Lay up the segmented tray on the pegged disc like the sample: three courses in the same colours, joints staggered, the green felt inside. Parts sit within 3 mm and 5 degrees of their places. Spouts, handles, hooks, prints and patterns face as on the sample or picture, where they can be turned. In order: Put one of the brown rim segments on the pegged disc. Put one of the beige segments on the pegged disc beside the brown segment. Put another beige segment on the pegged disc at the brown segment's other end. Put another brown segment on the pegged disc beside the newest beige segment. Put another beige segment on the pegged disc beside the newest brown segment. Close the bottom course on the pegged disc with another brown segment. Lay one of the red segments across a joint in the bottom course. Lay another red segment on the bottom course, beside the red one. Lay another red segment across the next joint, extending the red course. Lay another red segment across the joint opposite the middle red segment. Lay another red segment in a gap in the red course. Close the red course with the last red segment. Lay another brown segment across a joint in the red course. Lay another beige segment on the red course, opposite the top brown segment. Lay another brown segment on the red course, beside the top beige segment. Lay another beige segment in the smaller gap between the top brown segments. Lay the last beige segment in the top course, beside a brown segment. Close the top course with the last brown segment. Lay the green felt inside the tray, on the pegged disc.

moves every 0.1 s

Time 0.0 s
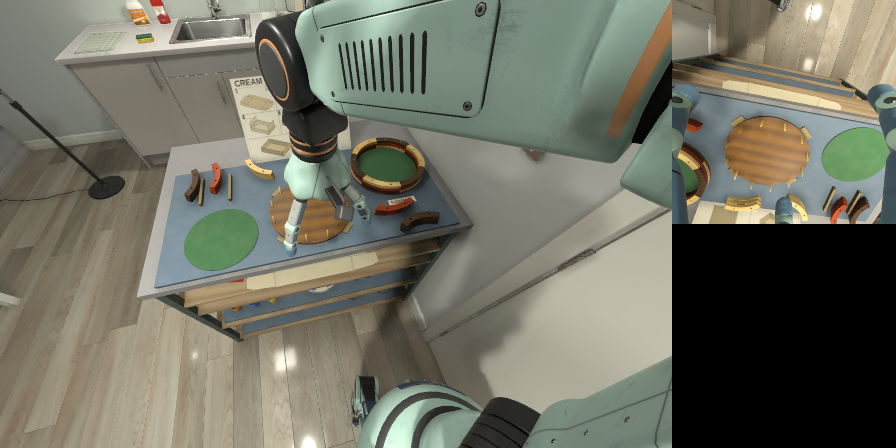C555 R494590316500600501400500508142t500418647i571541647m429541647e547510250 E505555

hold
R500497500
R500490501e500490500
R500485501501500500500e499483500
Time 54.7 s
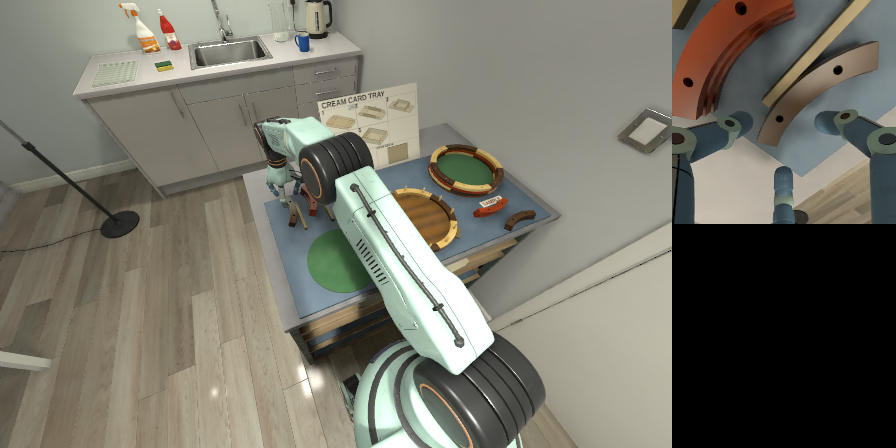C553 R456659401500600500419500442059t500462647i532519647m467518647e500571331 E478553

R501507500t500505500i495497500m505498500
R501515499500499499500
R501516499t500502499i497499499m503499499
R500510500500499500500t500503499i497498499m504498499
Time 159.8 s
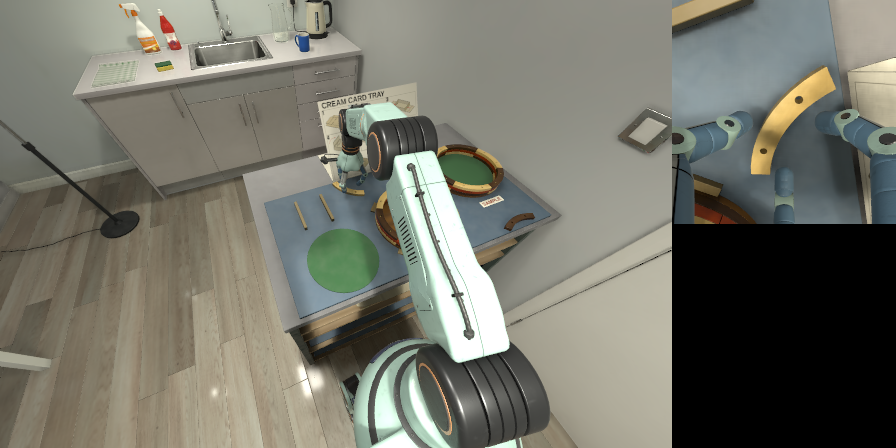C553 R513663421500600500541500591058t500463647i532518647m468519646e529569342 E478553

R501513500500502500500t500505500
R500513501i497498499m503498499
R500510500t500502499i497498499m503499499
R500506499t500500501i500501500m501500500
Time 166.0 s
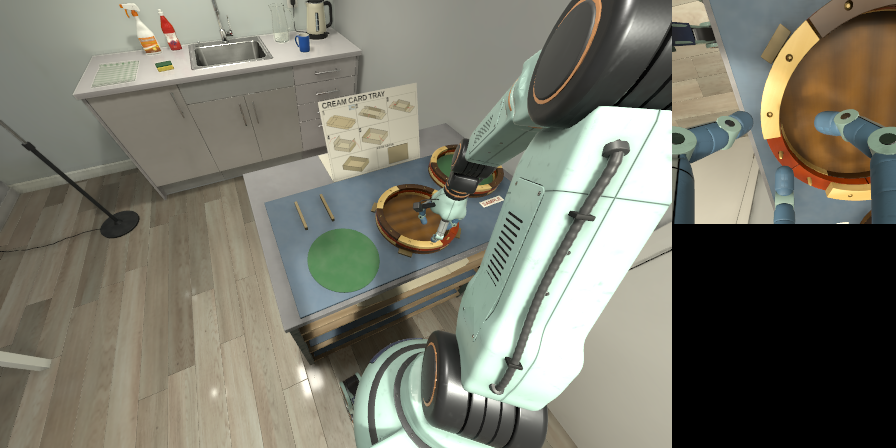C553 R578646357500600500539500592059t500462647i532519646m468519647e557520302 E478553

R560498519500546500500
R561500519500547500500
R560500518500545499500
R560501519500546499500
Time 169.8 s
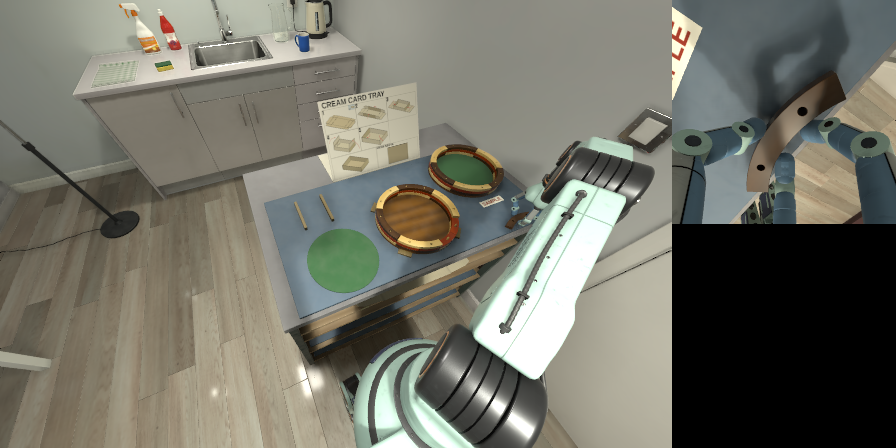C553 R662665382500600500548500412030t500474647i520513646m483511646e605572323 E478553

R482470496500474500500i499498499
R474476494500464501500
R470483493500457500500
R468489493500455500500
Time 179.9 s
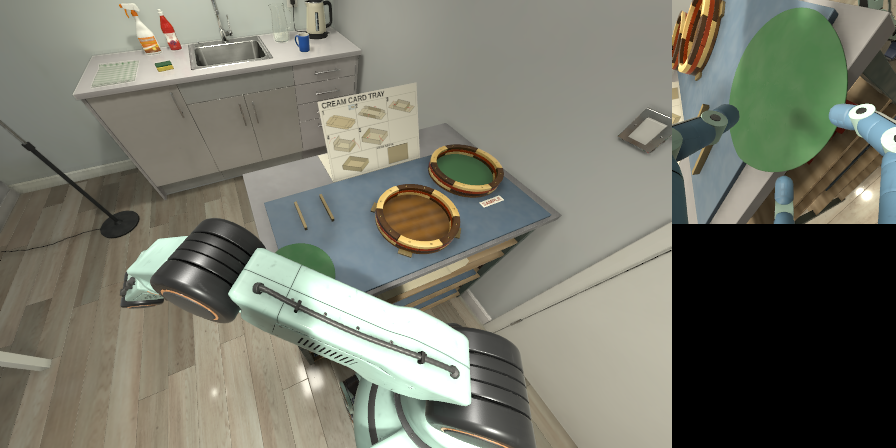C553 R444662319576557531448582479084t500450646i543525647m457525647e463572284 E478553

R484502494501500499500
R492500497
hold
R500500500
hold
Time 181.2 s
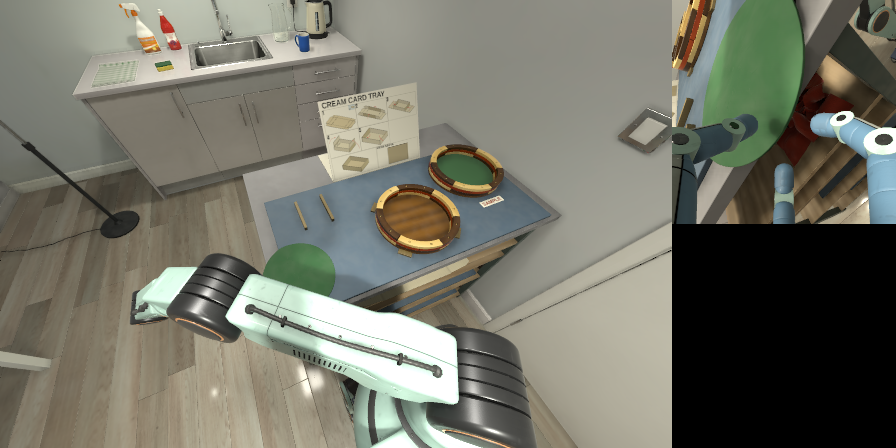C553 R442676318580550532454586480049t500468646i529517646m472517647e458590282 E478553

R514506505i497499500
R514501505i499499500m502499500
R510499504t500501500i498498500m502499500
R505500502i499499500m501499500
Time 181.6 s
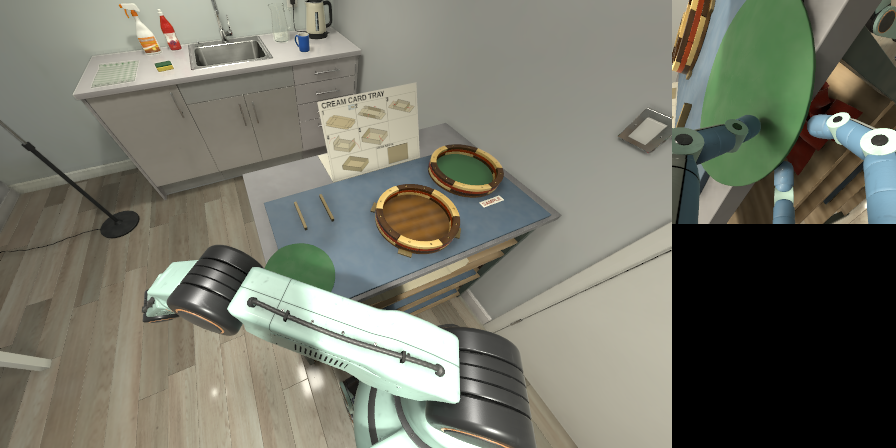C553 R447677319580550533453586481046t500469646i527516646m474515646e459587284 E478553

R502500501t500502500i498499500m502499500
hold
Ri498499500m502499500
Rt500504500i497498500m503498500
R500499500i497498500m503498500
R499498500t500504500i497498500m503498500
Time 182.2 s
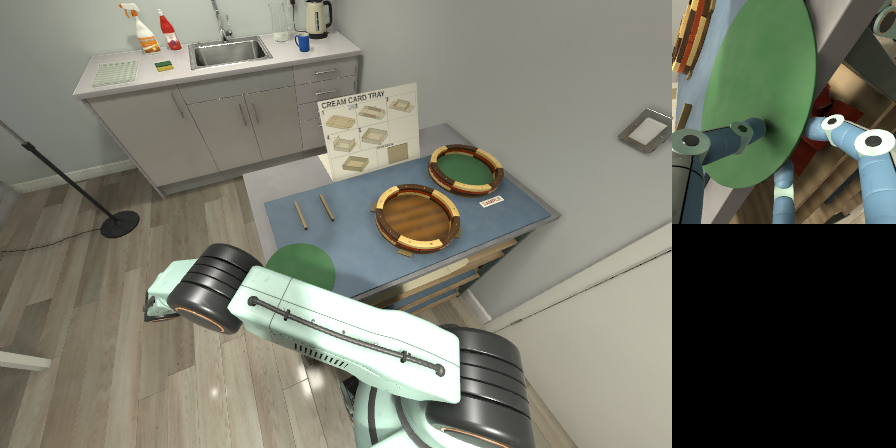C553 R448677320580550533453586481037t500474646i523513646m477513646e459587284 E478553

R499497500t500504500i497498500m503498500
R499497499t500504500i497498500m503498500
R499497499t500504500i497498500m503498500
R499497500t500504500i497498500m504498500
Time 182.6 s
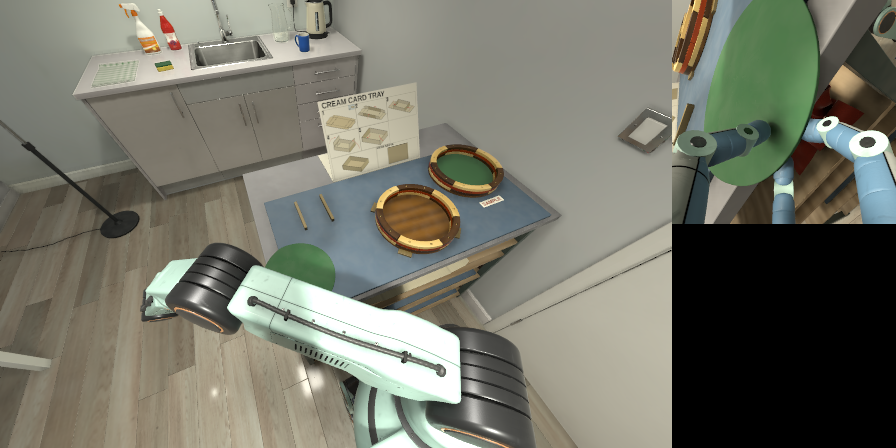C553 R447676320580550533453586481027t500479646i519511646m481511646e459586284 E478553

R499496500t500504500i497498500
R500496500t500504500i496498500m504498500
R500496500t500504500i501501500m504498500
R499496500t500504500
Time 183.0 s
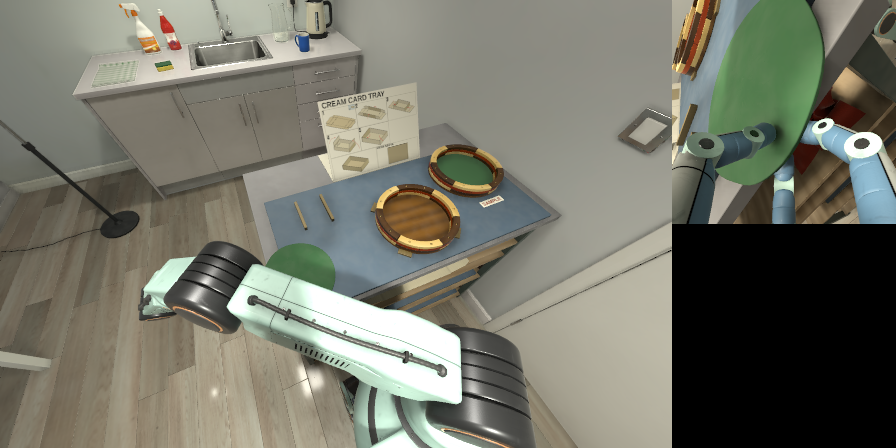C553 R447674320580550533453586481019t500484646i517510646m485509646e459585284 E478553

R499495499t500504500m504498500
R499495499t500504500m504498500
R499495500t500504500m504498500
R499495500t500504500m504497500
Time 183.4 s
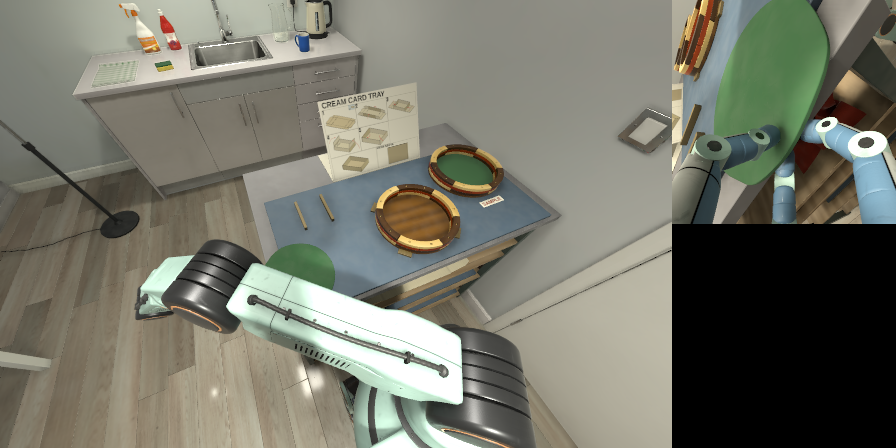C553 R446672319580550533453586481016t500488647i519511646m489507647e459584284 E478553

R500494500t500499500m504497500
R500494500t500499500m505497500
R500495500t500507496i493496497m508495495
R500494500t500521489i478487487m521487484
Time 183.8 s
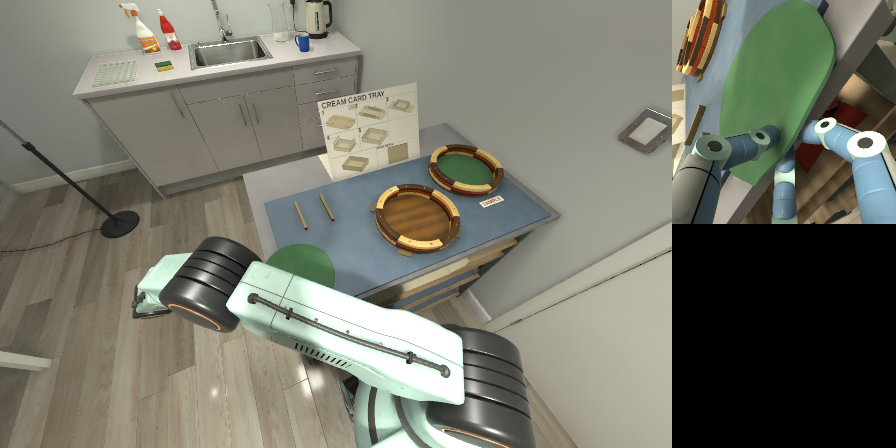C553 R447669319580550533453586481009t500489646i516509645m494505646e460582283 E478553

R502487501499500503500t500531479i467481474m531481469
R504480502497500507500t500530478i471483476m530479468
R508474503495500511500i474484477m528477469
R512470505494500514500
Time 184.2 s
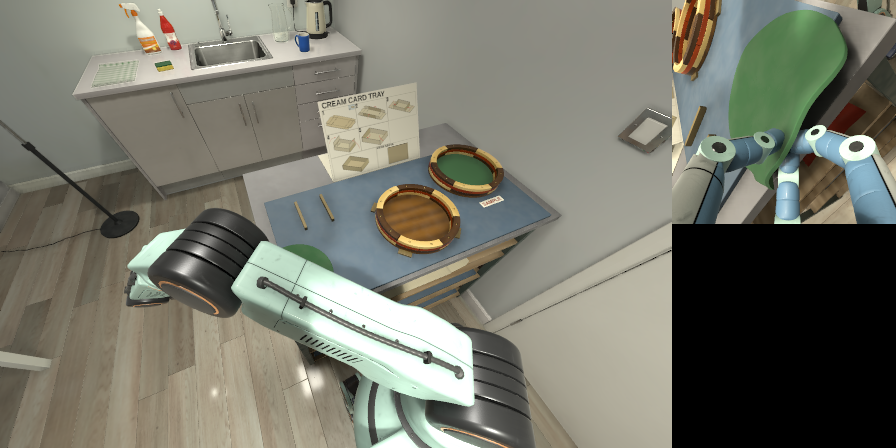C553 R449660320573562530443579476000t500493645i507506641m497507644e465568285 E478553

R514469506494501515500m527476470
R514472506495501513500
R509482504497500508500
hold
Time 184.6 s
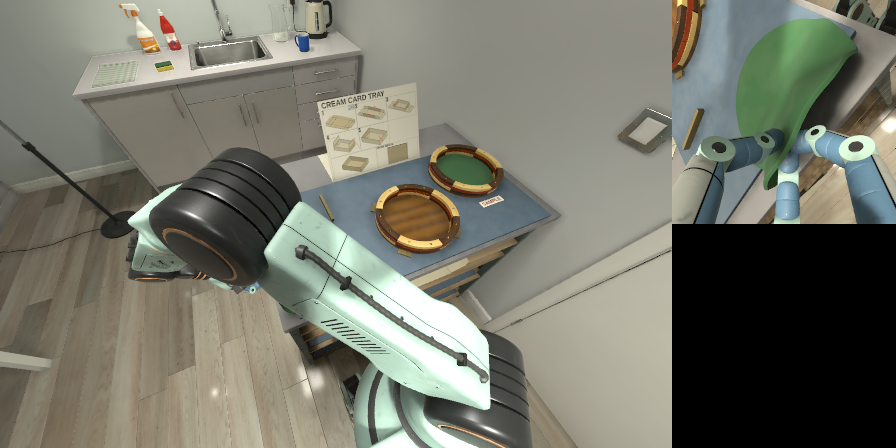C553 R453651322562574526431567472000t500493645i507506641m497506644e476548286 E478553

hold
Rt501528479m527475470
hold
hold
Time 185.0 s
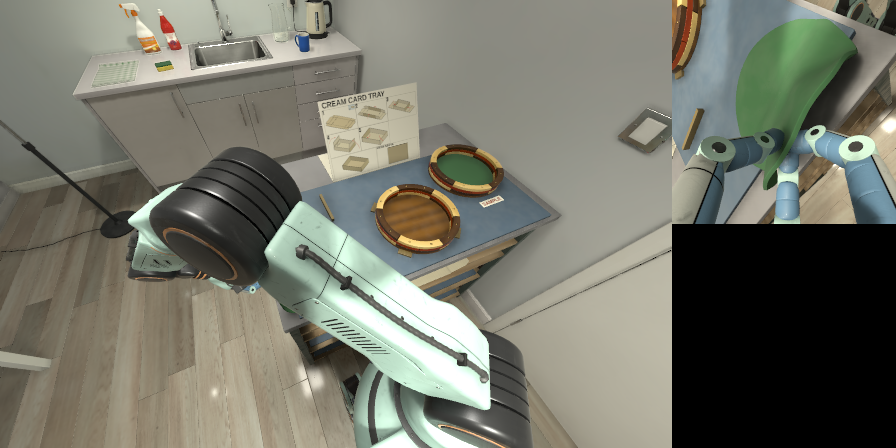C553 R453651322562574526431567472000t500493645i507506641m497506644e476548286 E478553

R503495501499500502500t501529479m526474470
R507489503497500505500
R514478506496501510500
R520469509494501514500t501529478m526473470
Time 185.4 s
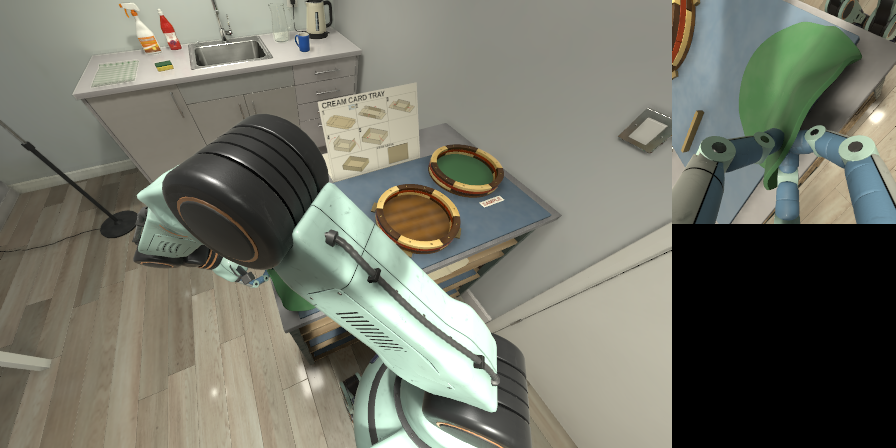C553 R458644324554582522424558469000t500493645i507506641m497506644e484540287 E478553

R525461511493500518500
R528457513492500520500
R532456517492501519500t501529478i475484478m525473470
R533459522493501517500t501529478
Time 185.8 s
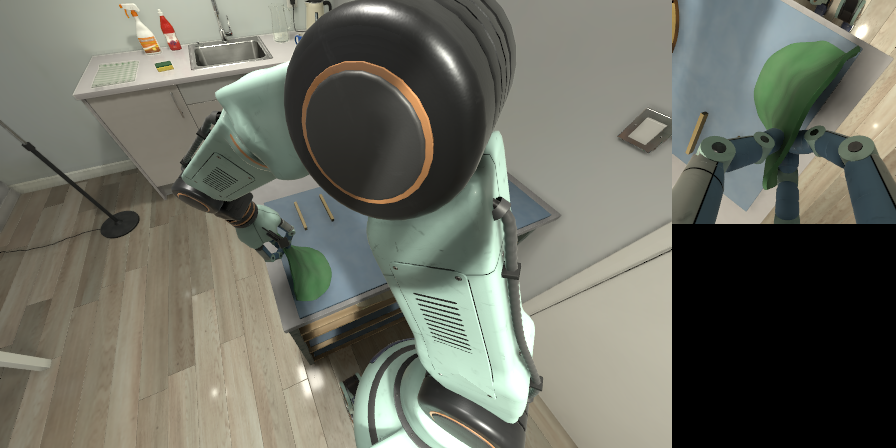C553 R470626330528595511412530464000t500492645i507506641m497506644e510521285 E478553

R534462528494500514500t501529478
R536465532494500512500t502529478
R537468534495500511500t502529478
R539470537496500510500t502529478m524473470
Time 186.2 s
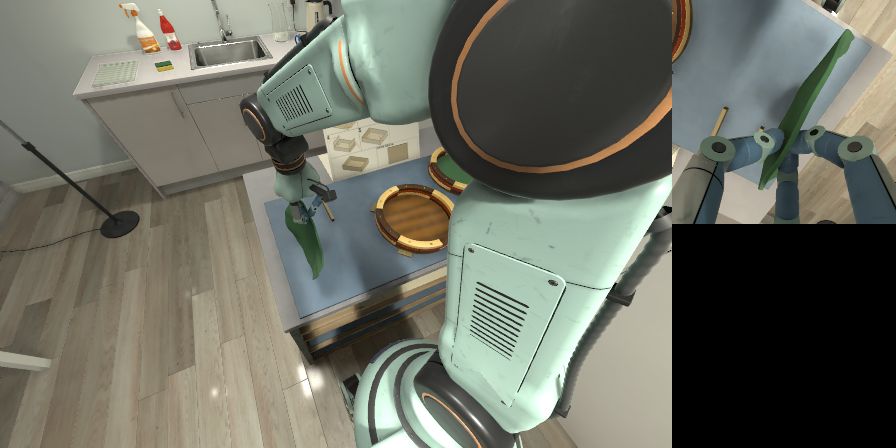C553 R486611344509600503408509463000t500492645i507506641m497506644e528513282 E478553

R543475535497500508500t502529478
R546480534498500506500t502529478m524472471
R549487530499500504500t502529478
R554492528499500502500t502529478
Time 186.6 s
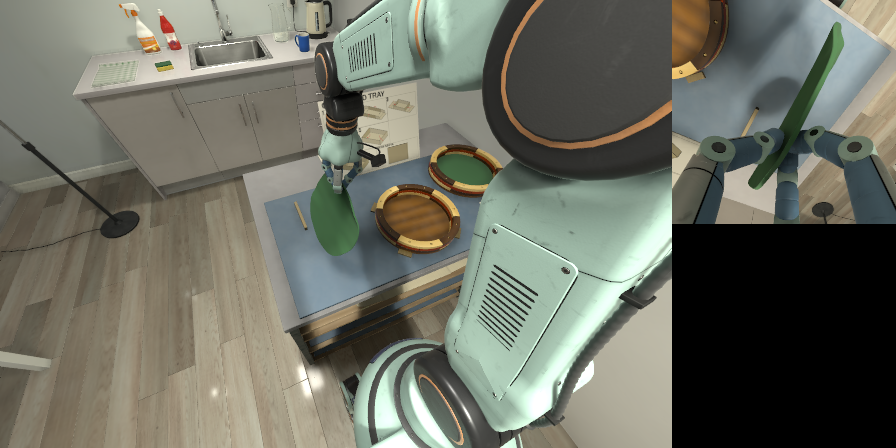C553 R507604358500600500407499463000t500492645i507506641m497506644e536512282 E478553

R556497524t502529478
R556500523t502529478
R555501522t502529477m523472471
R557501523t502529478
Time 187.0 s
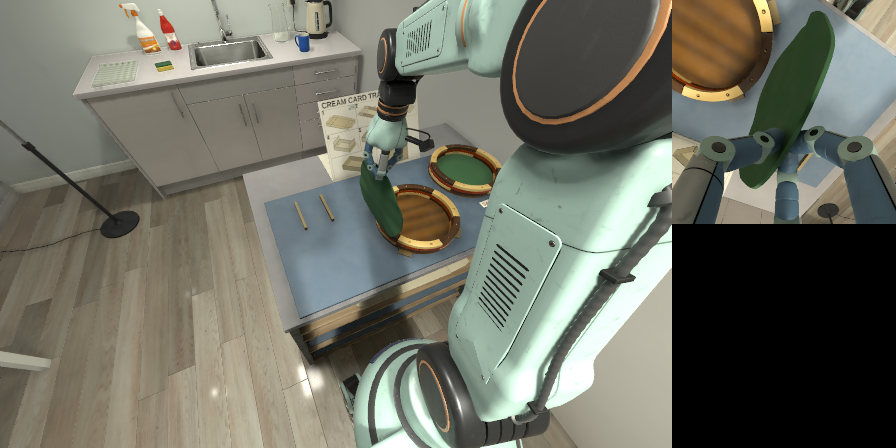C553 R531603368499600499407499463000t500492645i507506641m496506644e541513287 E478553

R557501523501500499500t502529478
R556502523t502529478
R555501523t502529478m523471472
R556501523t502529478m522471472
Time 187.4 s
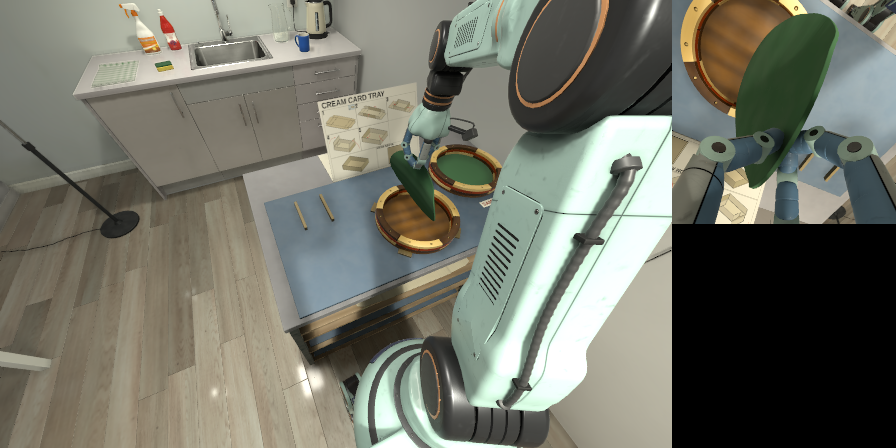C553 R553603377499600499407499463000t500492645i507506641m496506644e547516295 E478553

R557502523t503529477
R557502523t503529477
R557501523t503530477
R557501523t503530477
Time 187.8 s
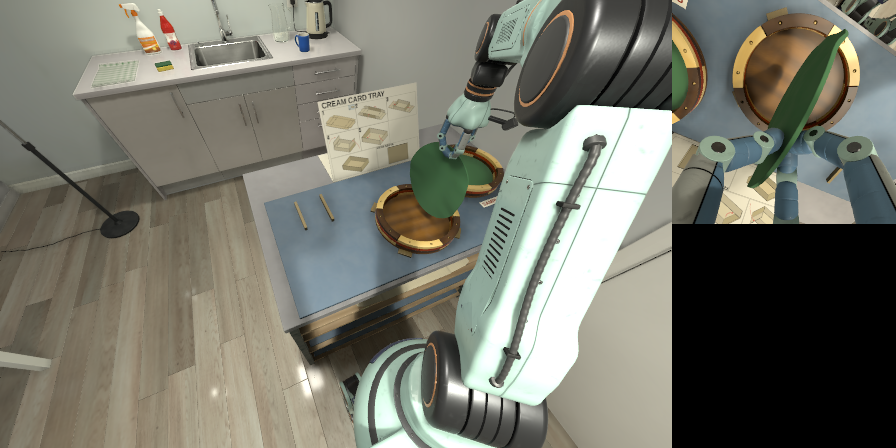C553 R581603388500600499407499463000t500492645i506506641m496505644e556523306 E478553

R555502523t503530477
R553504522t503530477m522471472
R542514517502500496500t503530477
R523524509504500492500t503530477m521471473
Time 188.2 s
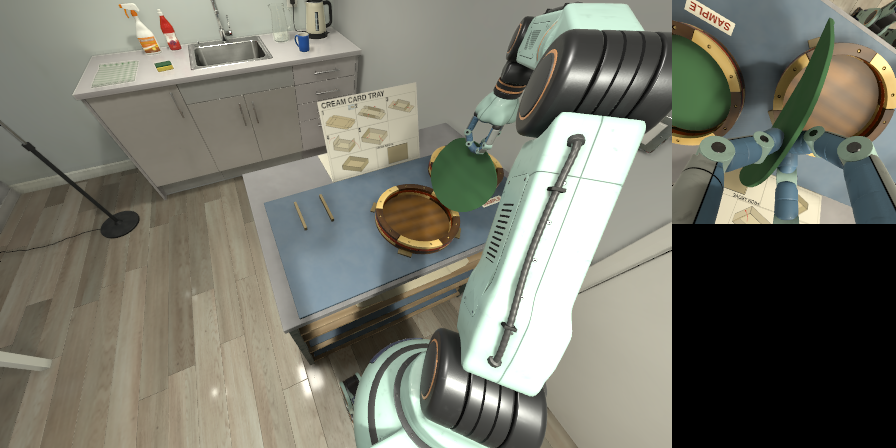C553 R602608396503600501407503463000t500492645i506506641m496505644e567533316 E478553

R496525498504500490500t503530477
R472522489504500491500t503530477
R461519485504500492500t503530477
R460517484503500492500t503530477m521470473
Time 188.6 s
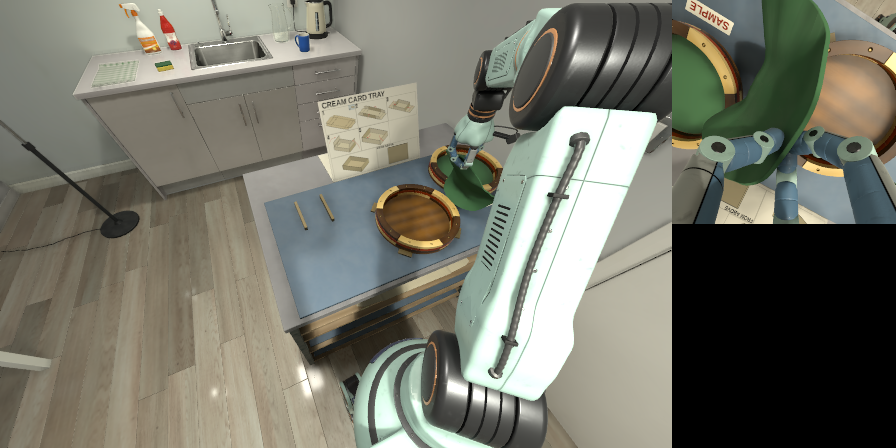C553 R591617392516599506409517463000t500492645i506506641m496505644e560527312 E478553

R460516484503500492500t503530477
R461516484503500492500t503530477
R462519484503500491500t503530477i477486479m521469472
R464523485503500491500t503530477
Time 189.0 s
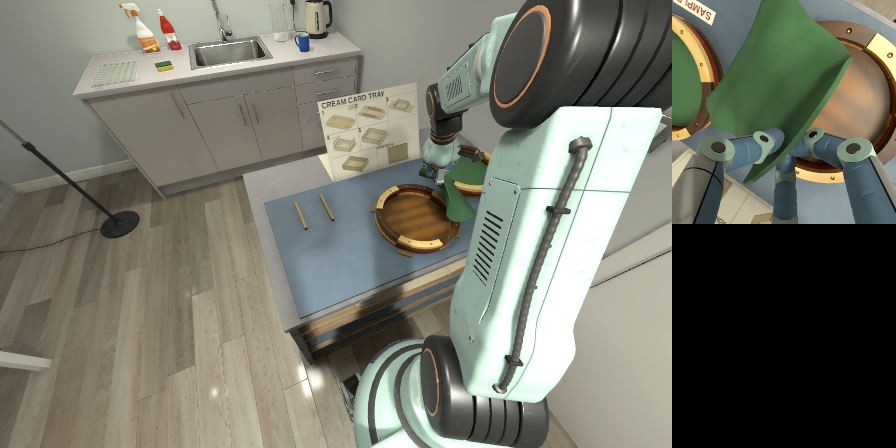C553 R575625386529595511412531464000t500492645i504507641m495504645e549522305 E478553

R467527486503500491500t503530477
R470531487504500490500t503530477i479485480
R472533488504500490500t503530477i481485482
R473535489503500491500t503530477m524472471
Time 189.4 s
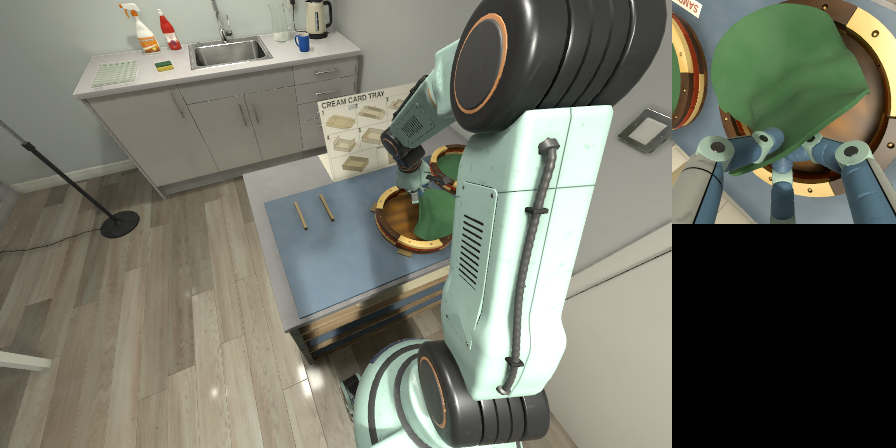C553 R562638380543589517418546466000t500491645i501507639m493502645e541523307 E478553

R476537490503500493500t503530477
R478538491502501495500t503531477
R482535491500501499500t503531477i483485482m524473472
R486532493499500503500t503531476i483483481m525474472
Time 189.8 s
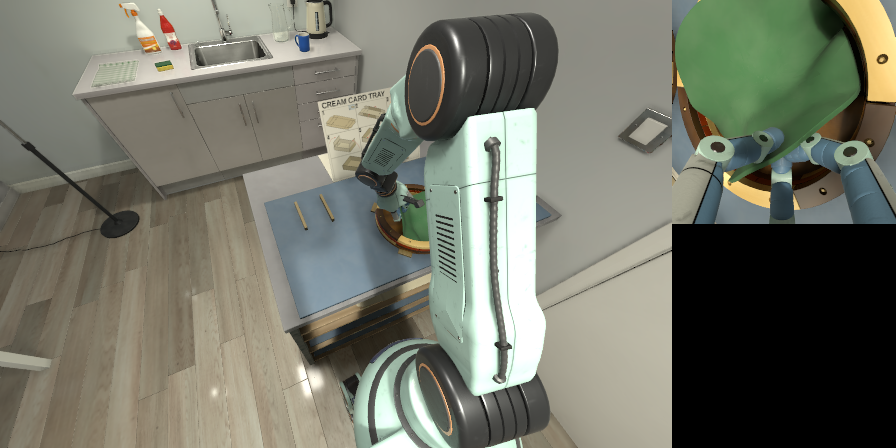C553 R553654377547586519420551467000t500491645i500507639m492502645e534530315 E478553

R492526493498500504500t503531476
R496517495498501504500t503531476
R499508497t503531476m525475472
Rt503531476
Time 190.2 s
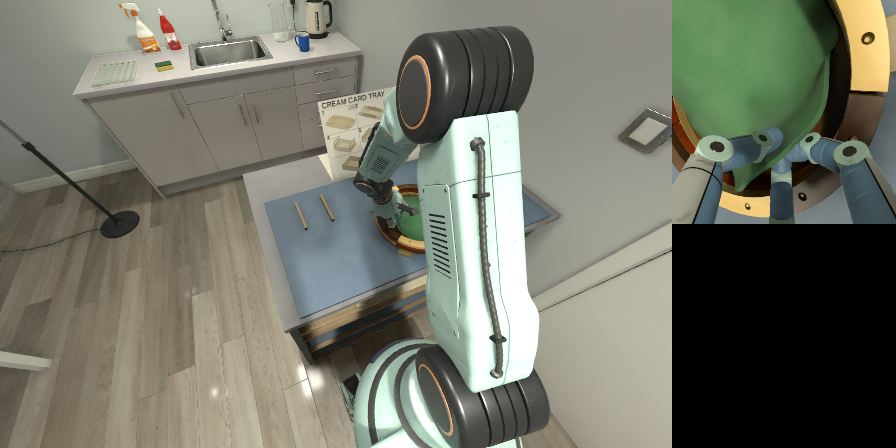C553 R550660376544588518419547466000t500491645i500506639m492502645e532533318 E478553

Rt503531476
Rt503532476
R502502497t503532476
R500501495t503531476
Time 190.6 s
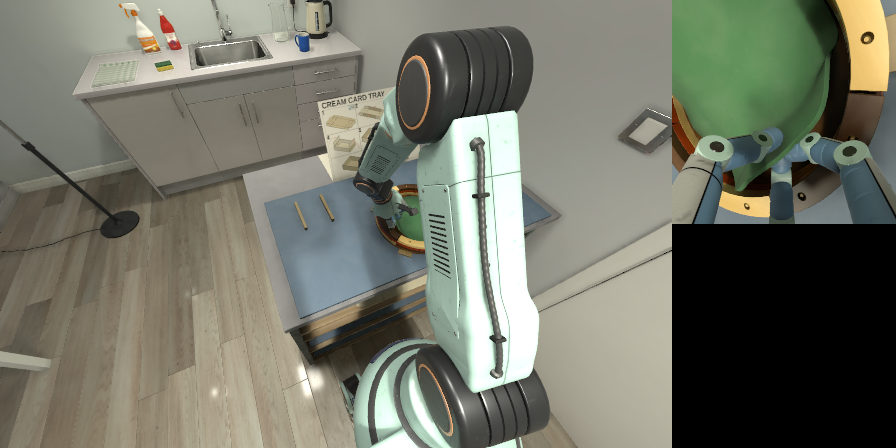C553 R550660376544588518419547466000t500491645i500506639m492502645e532533318 E478553

R498500494t503532476
R499499496t503532476
Rt503532476
Rt503532476m525475472
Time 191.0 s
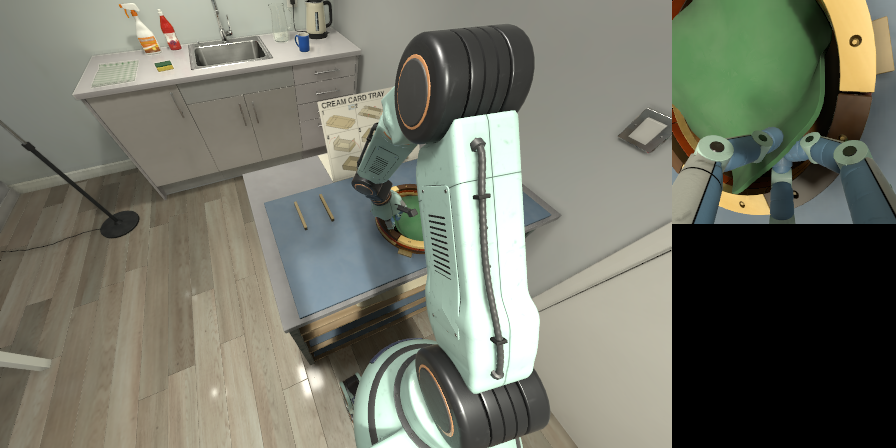C553 R549659375544588517419547466000t500491645i500506639m492502645e532532317 E478553

Rt503532476
Rt503532476
R500500499t503532476
R500499498t503532476
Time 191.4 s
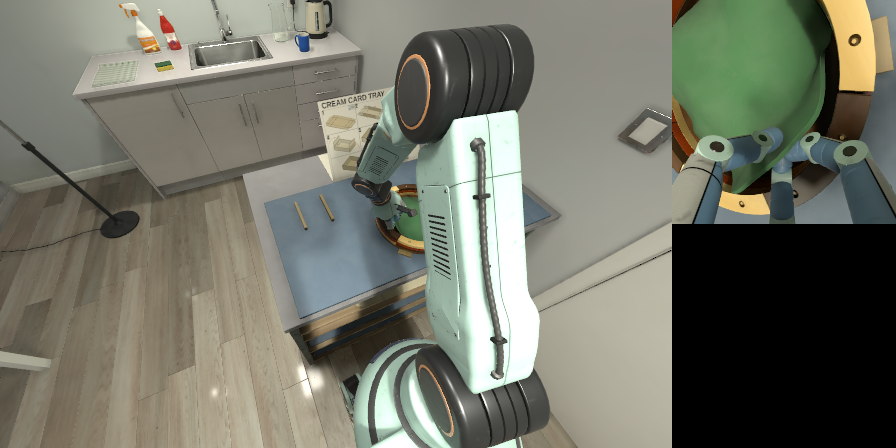C553 R549660375544588517419547466000t500491645i500506639m492502645e532532317 E478553

R500499498t503532476
Rt503532476
Rt503532476
Rt503532476
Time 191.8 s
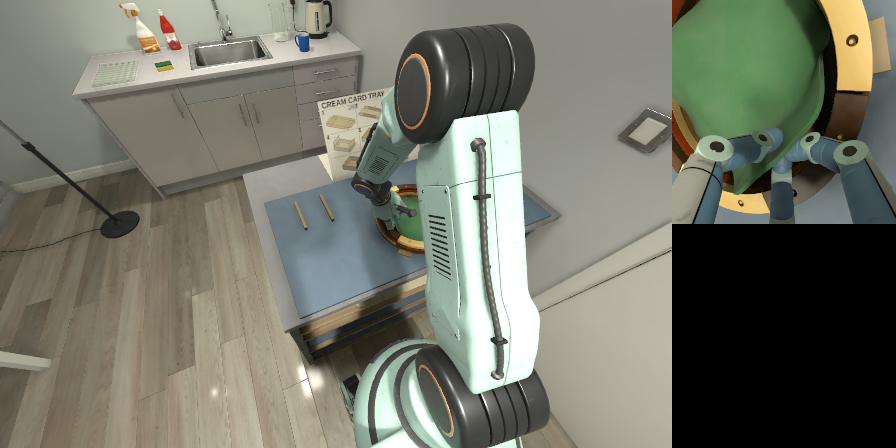C553 R549659374544588517418547466000t500491645i500506639m492502645e531532317 E478553

R500499500t503532476
R498496501t503532476m526476472
R495494503t503532476
R495495503t503532476
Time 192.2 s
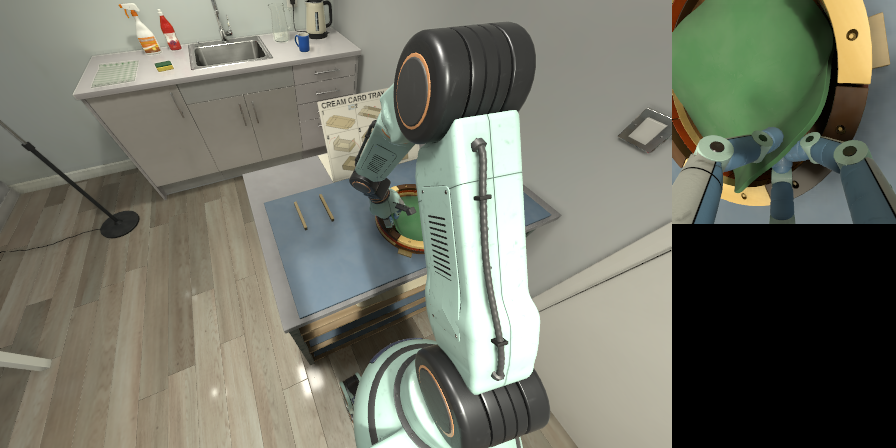C553 R547658375544588517418547466000t500491645i500506639m493502645e531532316 E478553

Rt503532476
Rt503532476
Rt503532476
Rt503532476
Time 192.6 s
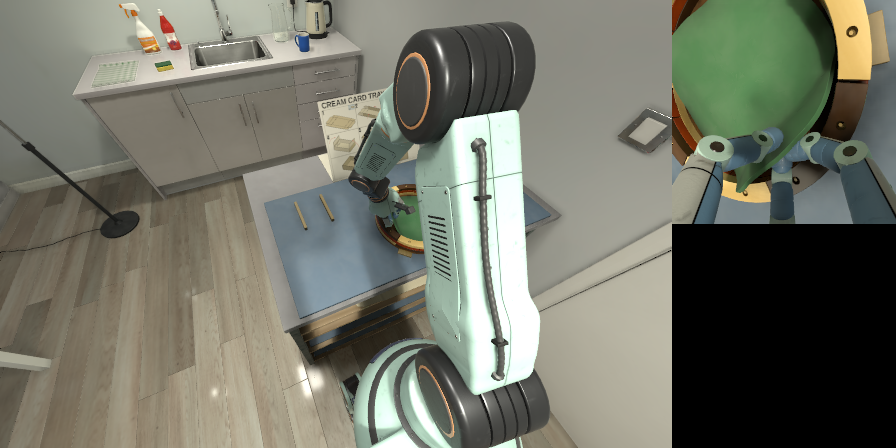C553 R547658375544588517418547466000t500491645i500506639m492502645e531532316 E478553

R496496503t503532476
R493493505t503532476
R494495504t503532476m526476473
Rt503532476
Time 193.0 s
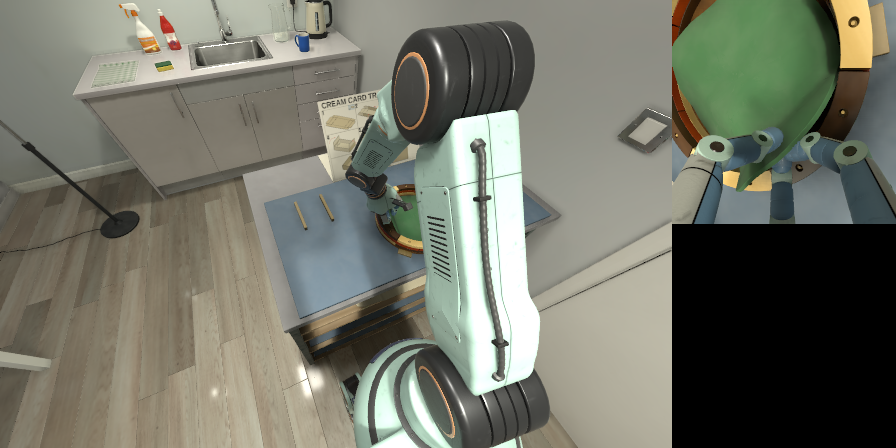C553 R545656377544588517418547467000t500491645i500506639m492502645e530531316 E478553

Rt503532476
Rt503532476
R500501500t503532476
R504505499t503532476
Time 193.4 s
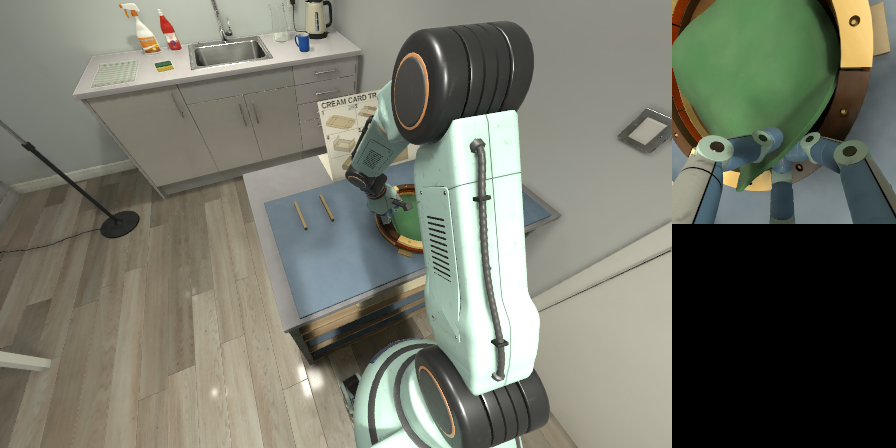C553 R545656377544588517418547467000t500491645i500506639m492502645e530532316 E478553

R508509499t503532476
R509510499t503532476m526477473
R507508498t503531476
R505505498t503531476
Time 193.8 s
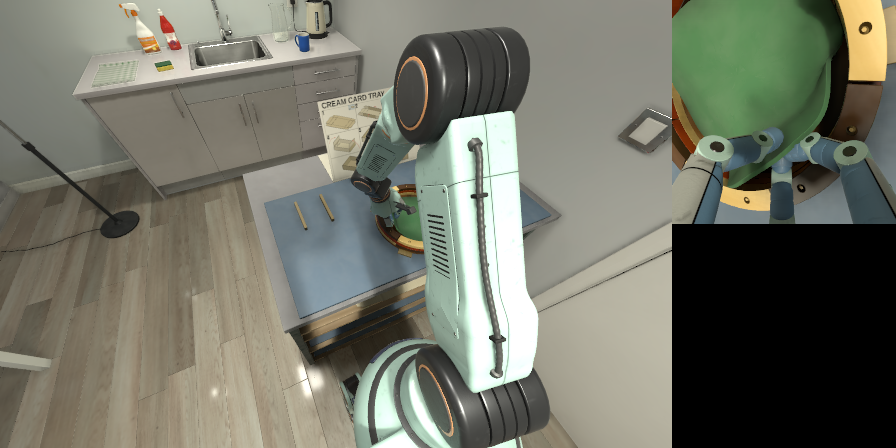C553 R549659377543588517418547466000t500491645i500506639m492502645e532533318 E478553

R502502499t503531476
Rt503531476
Rt503531476
R501501499500500500500t503531476
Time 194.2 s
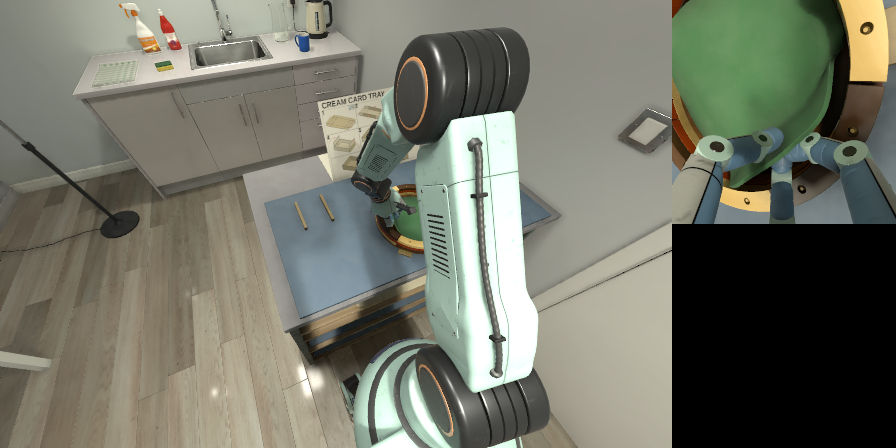C553 R549660377543588517418547466000t500491645i500506639m492502645e532533318 E478553

R500501499500498500500t503531476
R499501500500495500500t503531476m527477472
R499501501500494501500t503531476
R499500501500494501500t503531476
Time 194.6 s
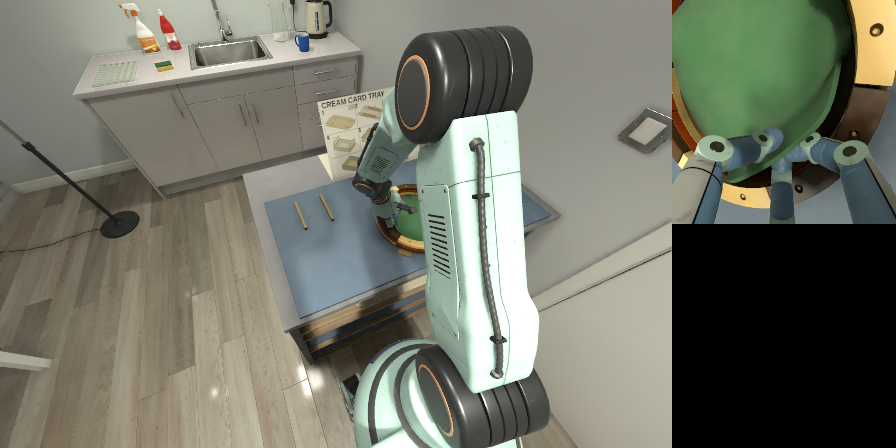C553 R548660377542589520421546460000t500491645i500506639m492502645e532533318 E478553

R499500501500496500500t503531476
Rt503531476
Rt503531476
Rt503531476m527478472
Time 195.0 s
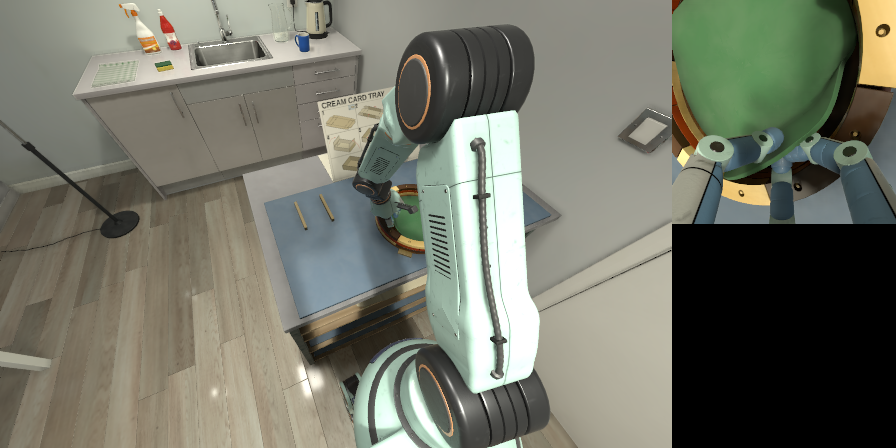C553 R548660377542588521422547458000t500491645i500506639m492502645e532532317 E478553

R500499500t502525484i486488487m522482481
R500497501500499500500t501509495i495495496m508493495
R500495501500498500500t500499500i501500500m499500500
R500495501t500497500i503501500m498501500
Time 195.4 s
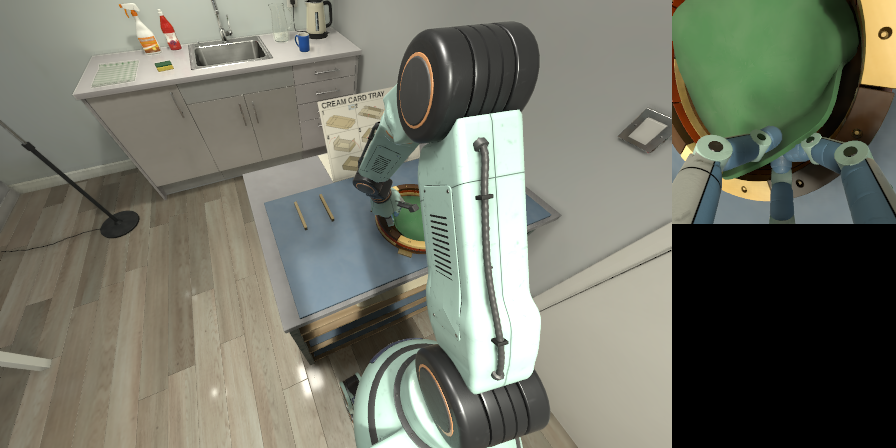C553 R548658378541588522423547457003t500488646i501507639m491503646e532532317 E478553

R499495500t500496499i505502500m496502499
R496494499t500484500i517507505m486509500
R492492497500500501500t500482500i517507506m487510501
R486492494499501503500t500488501i516504506
